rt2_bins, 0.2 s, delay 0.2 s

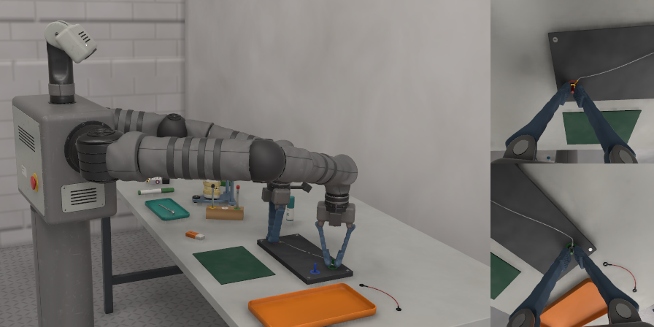R 625 -381 888, 0 -1 -100, 75 -67 0, 8. L 587 -146 880, -7 3 -100, -34 -94 0, 7. Camera -436 -1608 1585, 51 82 -26, 85 -53 3

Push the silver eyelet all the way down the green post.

0 128 128 125 128 128 128 237 128 128 128 128 128 128 237
